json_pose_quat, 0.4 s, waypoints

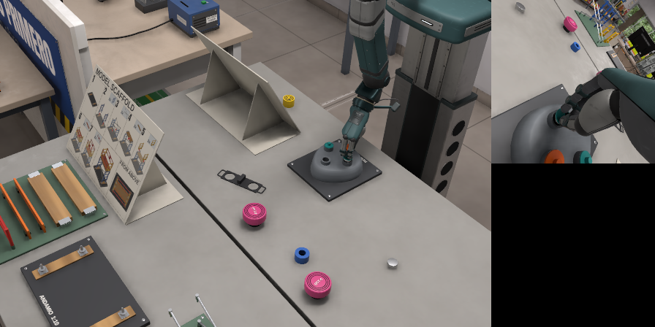R 382 101 96, 6 -6 -100, 93 36 3, 1, tips 16 37 124, 24 55 125, 7 52 125. Base. Camera 1430 1074 1269, -43 -62 -66, -82 57 0
{"arm": {"position": [0.382, 0.101, 0.096], "rotation": [0.042, 0.565, 0.824, -0.009], "gripper": 0.001, "thumb": [0.016, 0.037, 0.124], "index": [0.024, 0.055, 0.125], "middle": [0.007, 0.052, 0.125]}, "base": [0.000, 0.000, 0.000]}

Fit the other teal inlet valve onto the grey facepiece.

{"arm": {"position": [0.382, 0.101, 0.088], "gripper": 0.000, "thumb": [0.015, 0.041, 0.123], "index": [0.024, 0.052, 0.125], "middle": [0.007, 0.050, 0.124]}, "base": [0.000, 0.000, 0.001]}
